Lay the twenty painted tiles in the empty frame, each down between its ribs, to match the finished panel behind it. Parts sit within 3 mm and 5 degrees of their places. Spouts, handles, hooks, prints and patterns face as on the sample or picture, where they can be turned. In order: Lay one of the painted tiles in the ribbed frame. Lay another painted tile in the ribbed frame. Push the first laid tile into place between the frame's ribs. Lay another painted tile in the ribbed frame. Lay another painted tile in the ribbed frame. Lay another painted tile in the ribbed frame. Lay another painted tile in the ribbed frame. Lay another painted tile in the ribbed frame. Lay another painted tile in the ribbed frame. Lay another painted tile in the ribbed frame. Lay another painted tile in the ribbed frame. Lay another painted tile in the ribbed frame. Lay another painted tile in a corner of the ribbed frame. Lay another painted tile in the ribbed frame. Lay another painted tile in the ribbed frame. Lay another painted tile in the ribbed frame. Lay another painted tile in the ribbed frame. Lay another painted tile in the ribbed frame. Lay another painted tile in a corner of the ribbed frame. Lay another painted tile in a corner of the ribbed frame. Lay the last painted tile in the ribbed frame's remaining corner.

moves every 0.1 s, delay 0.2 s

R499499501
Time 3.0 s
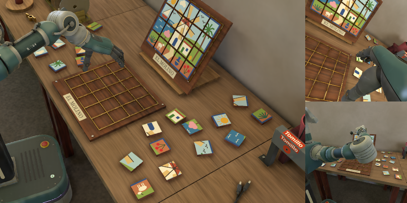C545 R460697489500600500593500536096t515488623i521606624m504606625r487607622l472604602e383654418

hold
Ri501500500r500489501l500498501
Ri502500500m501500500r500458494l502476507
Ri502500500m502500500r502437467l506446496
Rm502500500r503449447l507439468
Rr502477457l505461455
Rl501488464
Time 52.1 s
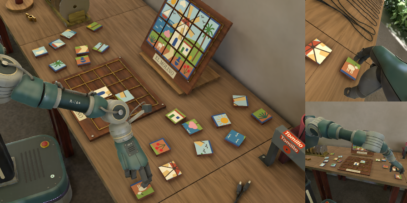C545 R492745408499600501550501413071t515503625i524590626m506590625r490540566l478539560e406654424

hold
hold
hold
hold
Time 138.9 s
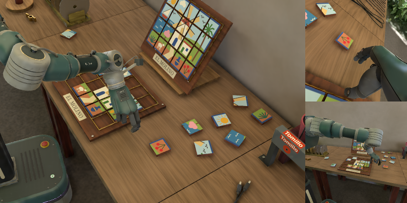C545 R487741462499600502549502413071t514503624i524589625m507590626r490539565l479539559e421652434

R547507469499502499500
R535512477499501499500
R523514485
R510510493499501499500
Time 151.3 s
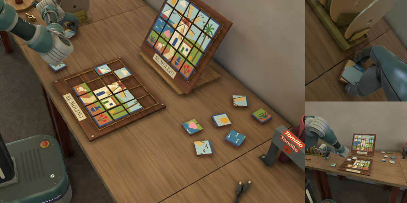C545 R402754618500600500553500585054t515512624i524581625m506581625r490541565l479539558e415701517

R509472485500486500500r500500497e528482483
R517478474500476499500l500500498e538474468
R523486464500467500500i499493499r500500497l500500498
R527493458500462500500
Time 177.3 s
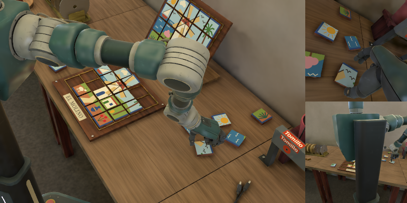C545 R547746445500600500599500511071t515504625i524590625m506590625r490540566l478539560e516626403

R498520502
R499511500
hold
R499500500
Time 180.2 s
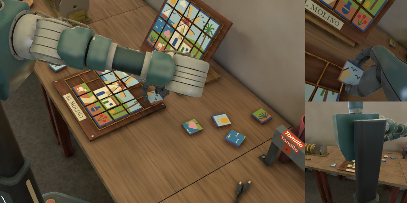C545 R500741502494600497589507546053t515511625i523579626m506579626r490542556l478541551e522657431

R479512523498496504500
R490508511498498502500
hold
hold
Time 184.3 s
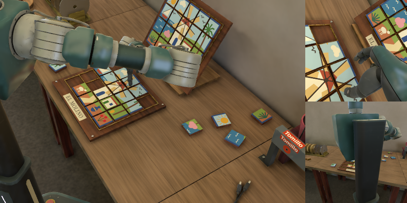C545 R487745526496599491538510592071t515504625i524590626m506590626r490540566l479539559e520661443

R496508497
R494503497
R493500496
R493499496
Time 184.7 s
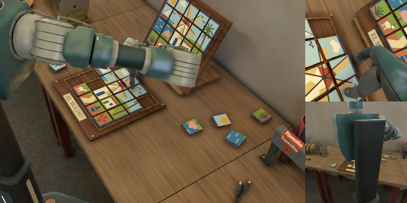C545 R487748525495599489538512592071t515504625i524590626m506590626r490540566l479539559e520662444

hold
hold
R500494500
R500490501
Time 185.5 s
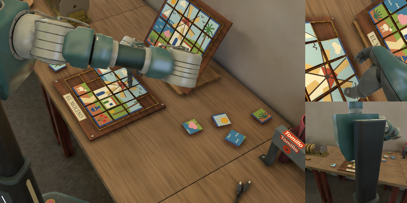C545 R484744525497600492538508592071t515504625i524590626m506590626r490540566l479539559e520662443

R493499504505500498500
R497499502
hold
hold
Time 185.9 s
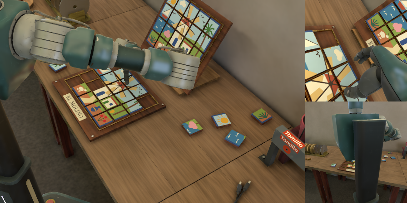C545 R482743528500600500538500592071t515504625i524590626m506590626r490540566l479539559e519664444

hold
R497497489501498500500
R496495476501494500500
R496496458500490500500
R496498445500486500500
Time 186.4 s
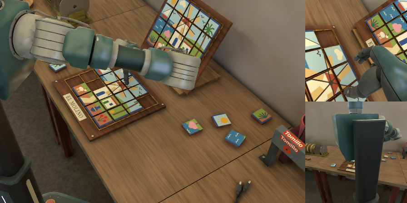C545 R481742524500600500535500594071t515504625i524590626m506590626r490540566l479539559e520662440

R500499436500484500500
R505500434500483500500
R513500435500483500500
R521500438500483500500
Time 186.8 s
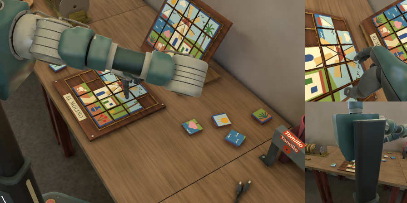C545 R482742500500600500515500599071t515504625i524590626m506590626r490540566l479539559e522650421

R533500445500483500500
R543500452500483500500
R553500462500483500500
R559500471499483500500
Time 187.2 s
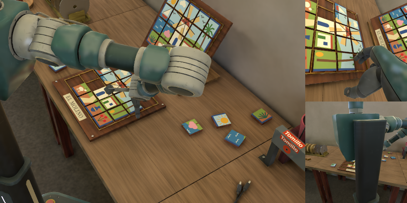C545 R493742478500600501492499600071t515504625i524590626m506590626r490540566l479539559e518631405

R563500482499483500500
R564500490500483500500
R562502499500484500500
R557506503500485500500
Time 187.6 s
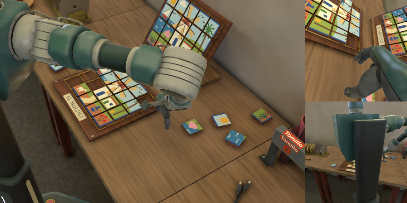C545 R518742468500600500469500595071t515504625i524590626m506590626r490540566l479539559e515629399

R544511505500488500500
R529514504500492500500
R513510502
R503504500500499499500
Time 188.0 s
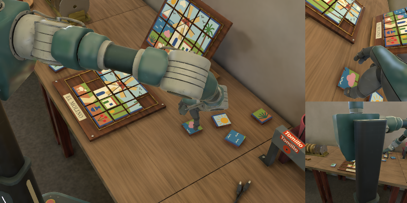C545 R537746469499600500453500588071t515504625i524590626m506590626r490540566l479539559e519636407

hold
hold
R499499500
R499505500
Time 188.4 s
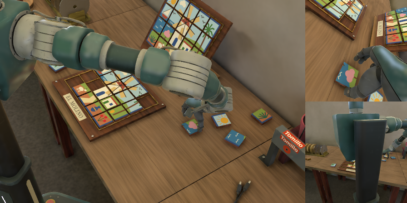C545 R538747469500600500452500588071t515504625i524590626m506590626r490540566l479539559e519637408

R498516500
R498522500
R499519500
R499511500
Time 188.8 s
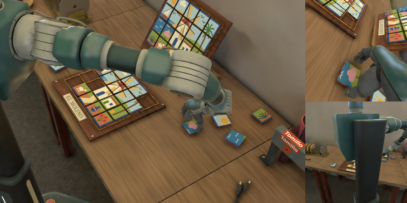C545 R538752469500600500452500588071t515504625i524590626m506590626r490540566l479539559e520640412

hold
hold
hold
R499499499t500502500i500498500m501497500
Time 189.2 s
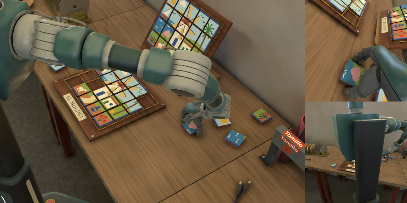C545 R538755469500600500453500588072t515503624i524590626m506590625r490540566l479539559e521641413

R499497499t500508500i500492500m501492500
Rt500511500i500489500m500488500
Rt500511500i500489500m500489500
R498498500t500503500i500495500m500495500
R498497500t500501500i500500499m500499500
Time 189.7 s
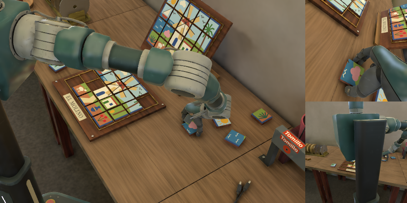C545 R539754469500600500452500588055t515511625i524581626m506581626r490540566l479539559e521641413

R499489500t500507500i500499500m500498499r500501499l500500499
R498480500500498500500t501513499i499496500m500495499r500500497l501500497
R492472503500493500500t501514499i499494500
R483470508500486500500t501514498i499492499m500492498r500500497l501501497
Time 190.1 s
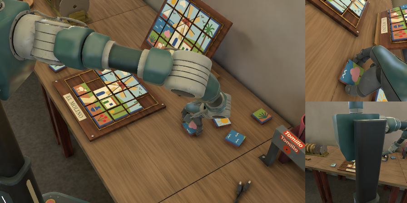C545 R539752469500600500452500588054t515511625i524580625m506580626r490540565l478539559e520639411

R472476516500475500500r500500497l501501497
R463485521500465500500i500492499
R456493525500459500500r500500497l500500498
R455497526500457499500
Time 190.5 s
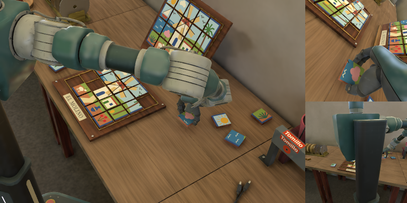C545 R531742473500600500432500574052t515512624i523579625m507580625r490540561l479540555e520638410

R453499526500456499500r500501497l500500498
R454499526500456500500
R453499525500456500500
R454499525500456500500r500501498l500501499e502519548
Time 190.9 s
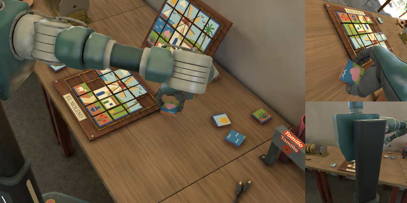C545 R514741484501600500403500522052t515512624i524579625m507580625r490540558l479540553e523645422

R453499525500457500500e500515552
R454500525500457499500
R453500525500457499500r500502499l500501499
R453499524500456500500
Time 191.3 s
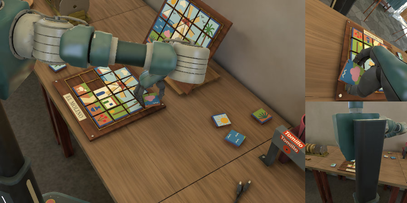C545 R496741495500600500407500463052t515512624i524579625m507580625r490541556l478541551e523651442

R454499524500456500500
R454499524500456500500
R454499525498457500500
R454500525496457500500
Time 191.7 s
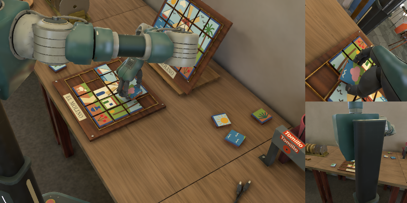C545 R479741505500600500445500416052t515512624i524579625m507580625r490543556l478542551e517657466

R454500526495457500500
R454500525495457500500e452504560
R455502524495459499500e448502555
R459505521495462498500e446495550
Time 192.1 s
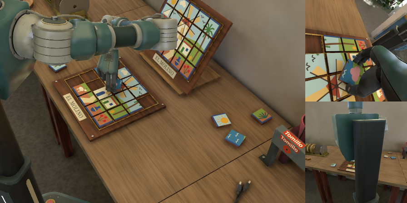C545 R461741516500600494502494400052t515512624i524579625m507580625r490543556l478542551e500661491

R468509516495471498500e452497538
R479510511496480498500e462497526
R489508505498490498500e478500513
hold
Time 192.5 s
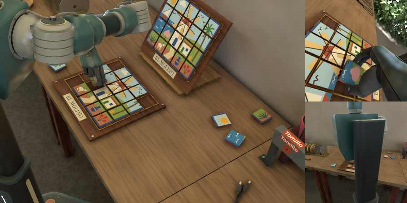C545 R447744524506599488547487413052t515512624i524579625m507579625r490543556l478542551e481660507

hold
hold
hold
R498504500
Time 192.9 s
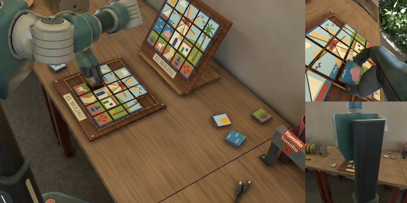C545 R446745525508599488552485416052t515512624i524579625m507579625r490543556l478542551e479660509

R498508500
R498509499
R499506499
R499503499
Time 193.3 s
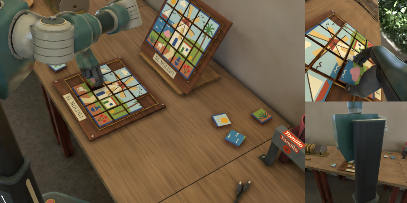C545 R446747525508599488552485416052t515512624i524579625m507579625r490543556l478542551e478662509

hold
hold
hold
R499501499500499500500t500507500i500497500m500496500
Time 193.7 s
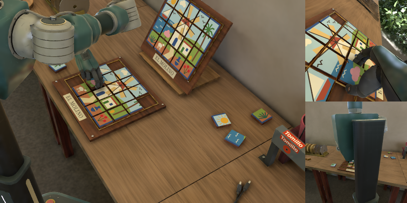C545 R446749525508599488552485416052t515512624i524579625m507579625r490543556l478542551e478662509

Rt501500500i500499500m500499500
R499501499t500499500i500501500m500501500
Rt500499500i500502500m500502500
Rt500499500i500503500m500503500
R499498499t500498500i500503500m500503500
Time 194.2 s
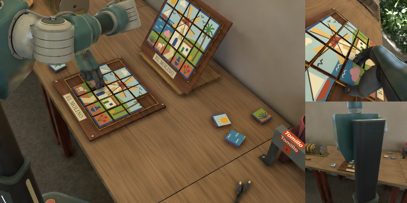C545 R446749525508599488553485416056t516509624i524581625m507581625r490543556l478542551e478662509

R499494499t500493500i500509500m500508500r500498504l500499503
R501488499t500494500
R509484495501499500500r500498507l501498506
R519483489501498501500t500499500l501499503
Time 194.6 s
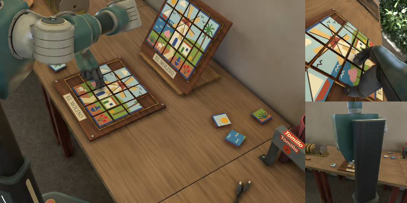C545 R446747525508599488553485416069t515504625i524589626m507588626r490541559l478541553e479661508

R536486480502497501500m499501500
R549491473502496502500r500500502l500500502
R559496468503496502500r500500502
R561498467503496502500
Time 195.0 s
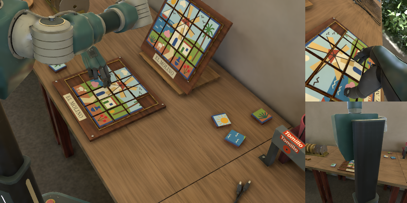C545 R459742518507599491556488418072t515503624i524590626m506590626r490541563l479540556e492655501

R561499467503495501500r500500502l500500502
R561500467502495501500
R561500467502495501500e534483449
R562499467502495501500e530483446
